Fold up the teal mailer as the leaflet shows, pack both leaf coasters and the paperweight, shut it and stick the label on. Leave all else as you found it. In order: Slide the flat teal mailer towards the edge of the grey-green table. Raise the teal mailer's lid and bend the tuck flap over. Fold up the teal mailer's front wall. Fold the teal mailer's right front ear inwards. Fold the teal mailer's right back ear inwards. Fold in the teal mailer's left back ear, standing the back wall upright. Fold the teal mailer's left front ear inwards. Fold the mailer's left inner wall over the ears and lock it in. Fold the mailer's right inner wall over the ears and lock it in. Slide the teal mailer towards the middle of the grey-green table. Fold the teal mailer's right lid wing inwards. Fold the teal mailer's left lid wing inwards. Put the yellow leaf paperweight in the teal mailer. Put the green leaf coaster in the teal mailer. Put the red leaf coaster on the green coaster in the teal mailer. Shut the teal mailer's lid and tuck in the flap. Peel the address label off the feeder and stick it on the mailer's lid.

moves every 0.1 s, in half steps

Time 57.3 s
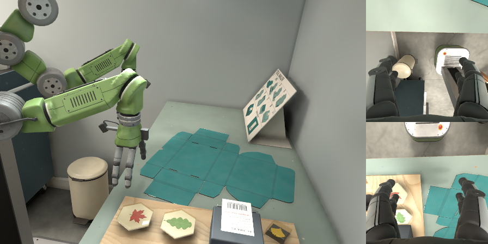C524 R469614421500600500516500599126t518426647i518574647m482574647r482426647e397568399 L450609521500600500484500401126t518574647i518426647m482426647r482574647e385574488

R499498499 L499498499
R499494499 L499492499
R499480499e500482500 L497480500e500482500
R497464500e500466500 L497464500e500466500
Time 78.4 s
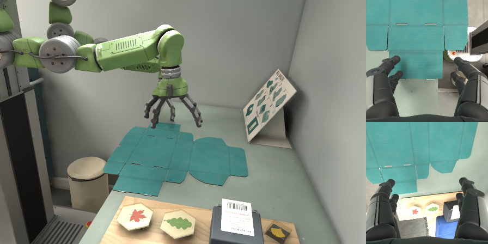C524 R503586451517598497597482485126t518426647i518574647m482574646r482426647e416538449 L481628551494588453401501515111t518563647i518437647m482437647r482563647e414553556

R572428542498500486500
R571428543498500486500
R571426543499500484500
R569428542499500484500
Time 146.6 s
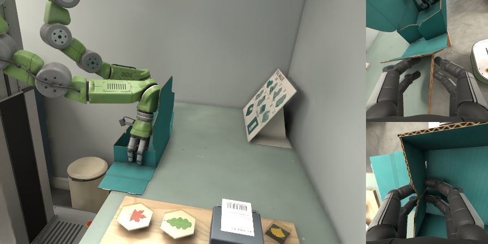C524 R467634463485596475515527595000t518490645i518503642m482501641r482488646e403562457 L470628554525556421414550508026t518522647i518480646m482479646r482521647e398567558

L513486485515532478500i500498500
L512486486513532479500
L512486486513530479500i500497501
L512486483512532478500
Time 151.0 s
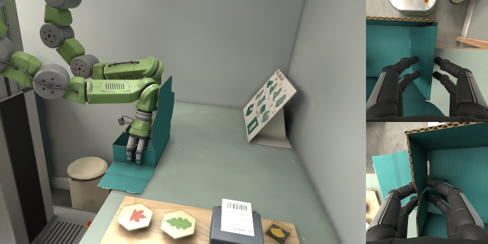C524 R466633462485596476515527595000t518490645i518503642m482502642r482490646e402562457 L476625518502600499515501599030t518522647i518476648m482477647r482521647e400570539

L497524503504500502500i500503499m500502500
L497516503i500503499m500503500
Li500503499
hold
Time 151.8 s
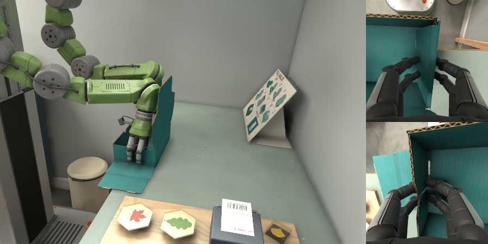C524 R466633462485596475515527595000t518490645i518503643m482502642r482490646e401562457 L476628519501600501515499599024t518519647i518478647m482478647r482519647e400570539

L500502506t500499500r500495500
L500500506m500501500r500495500
Li500501500r500495500
L499498501t500497499i500502499m500502499r500498499
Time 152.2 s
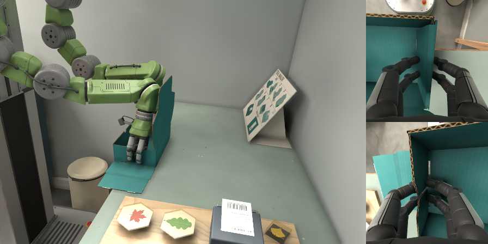C524 R466633462485596475515527595000t518490645i518503643m482502642r482490646e401562457 L476628520500600500515500599024t518517647i518478647m482477647r482514647e401570539

L497498500t500490496i500514495m500514495r500488494
Rt500517492i500481490m500478486 L497498500t500483493i500525490m500525490r500478489
Lt500480491i500530487m500530487r500472485
Li500528487
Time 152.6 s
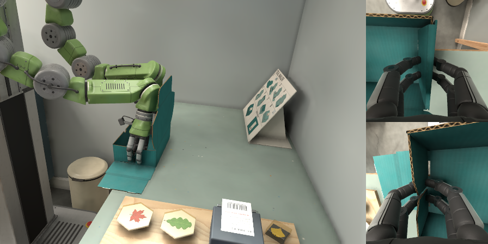C524 R466633462485596475515527595000t518490646i518503643m482502642r482490646e401562457 L476628520500600500515500599015t518513646i518482646m482481646r482513646e401570539

Lt500482491i500526488m500527488
Li500523489m500523489
Li500517492m500517492r500479488
L499498499
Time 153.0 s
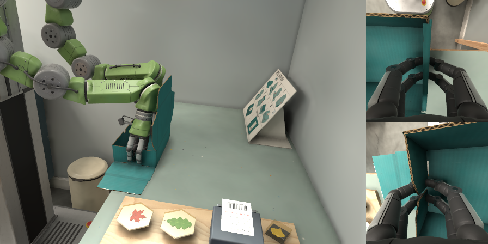C524 R466632462486596475515527595000t518490646i518503643m482502642r482489646e401562457 L476628520500600501515499599003t518508644i518489643m482488644r482507644e401570539

hold
hold
hold
L497496500
hold
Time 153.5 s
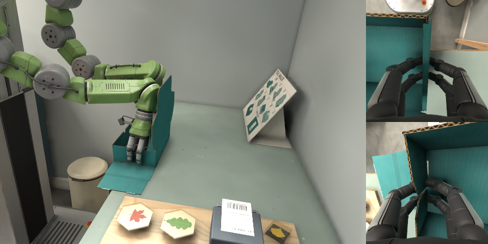C524 R466633462486596475515527595000t518490646i518503643m482502642r482489646e401562457 L476628520500600500515500599004t518508644i518488644m482488644r482507644e401570539

hold
hold
L497504500t500489495i500515494m500516493r500482491
L497508500t500490495i500513494m500514494r500484492
L497508500t500491496i500512495m500513495r500485493
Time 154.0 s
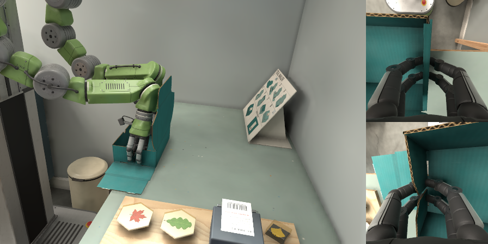C524 R466633462485596475515527595000t518490646i518503643m482502642r482489646e401562457 L475629520500600501515499599004t518508644i518488644m482488644r482508644e401570539

L497506500t500492496i500511495m500512495
L497508500i500511496m500511495r500485493
L497512500i500510496r500486493
L497514500t500493496
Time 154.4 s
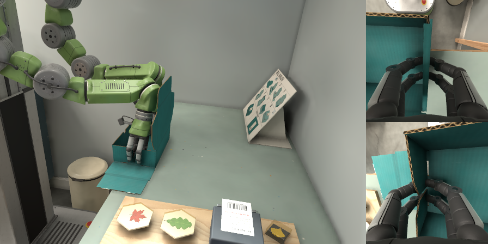C524 R466633462486596475515527595000t518490646i518503643m482502642r482489646e401562457 L476629520500600500515500599004t518508644i518488644m482487644r482507644e401570539

L497516500500500500500t500493497m500511496r500487494
L497520500
L497522500i500511495m500512495
L497522500i500511496
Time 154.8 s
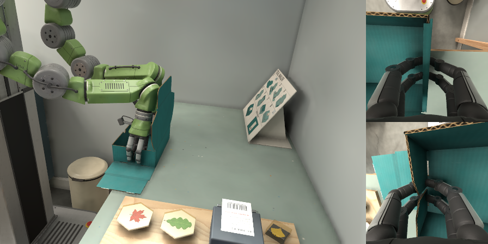C524 R466632462486596475516527595000t518490646i518503643m482502642r482489646e402562457 L476630520501600500515500599004t518508643i518488643m482487643r482507643e401570539

L497524500
hold
hold
hold
R500498492506496497500t500509496i501490495m501488494r501515494 L497520500505500509500t500488494i500519492m500519492r500480490
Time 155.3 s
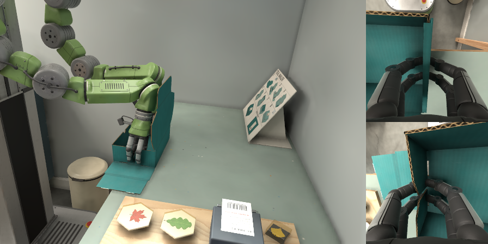C524 R466633462486596475516527595000t518490646i518503643m482502642r482489646e402562457 L476630520501600500515500599004t518508644i518488643m482488643r482507643e401571539

R499494484514494495500t500499500i500499500m500499500r500501500 L499518501509500516500t500486493i500522490m500522490r500477488
R499490487519496491500i500501500m500501500r500499500 L500516500511500520500i500522489r500477487
R499486493522500488500t500499500i500501500m500501500r500499500 L500516500511500520500t500486492m500522490
R499486496520500487500t500499499i500502499m500502499r500499499 L499516501t500485492r500477488
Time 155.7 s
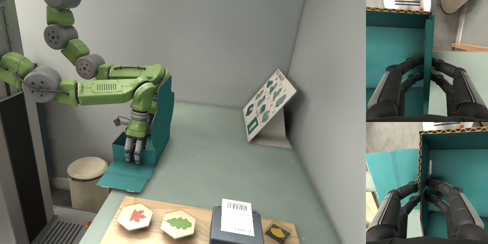C524 R465631460491598485514516598001t518488646i518504644m482504643r482487647e395564453 L476630520492600506516496599004t518508644i518489643m482488642r482507642e408568537

R499486499516500485500t500498499i500502499m500502499r500498499 L497516503503500509500
R500490500509500489500t500494500i500511501m500510502r500494499
Rt500494501i500511503m500511504
Rt500497501i500510503m500510504
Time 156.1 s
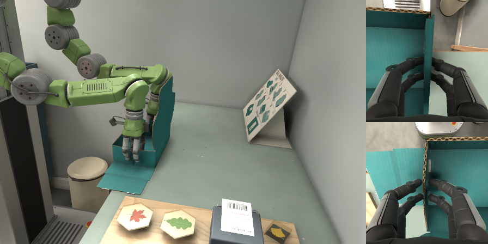C524 R465629460500600495515505599015t518482646i518513645m482512644r482483646e390566451 L476630520490599507516495599004t518508644i518489643m482489641r482507642e409568537

Rt500499500m500506502
Ri500503501m500504501
hold
R501502501
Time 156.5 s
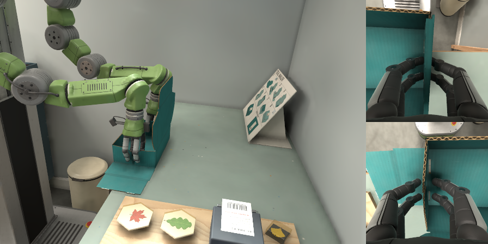C524 R465629460500600495515505599021t518481646i518518646m482518646r482481646e390566451 L476630520490599507516495599004t518508644i518489643m482489641r482507642e409568537

R503504503i500501500
hold
hold
hold
R499456496510502496500
